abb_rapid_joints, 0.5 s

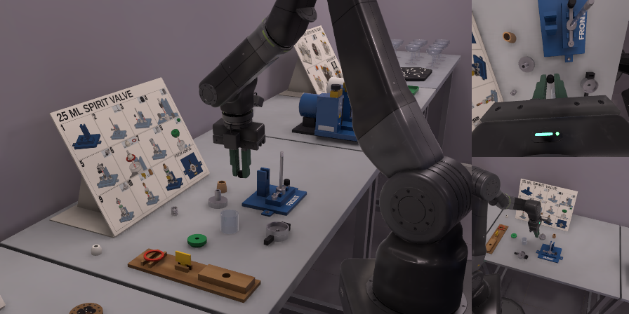R joints 40 36 93 -10 49 82, 365 -379 110, -6 -12 -99, -90 43 0, 15. Torso joints 455. Base. Camera 350 811 578, 2 -94 -34, -100 -2 0
MoveAbsJ [40.0,36.4,93.1,-10.0,48.7,82.2], vmax, fine, tool0;
g_MoveTo 14.9;
Set_torso [455.0];
Set_base [0.0,0.0,0.0];

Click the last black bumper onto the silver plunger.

MoveAbsJ [49.7,37.7,98.5,-11.3,40.9,74.5], vmax, fine, tool0;
g_MoveTo 0.0;
Set_base [-0.2,0.1,0.0];
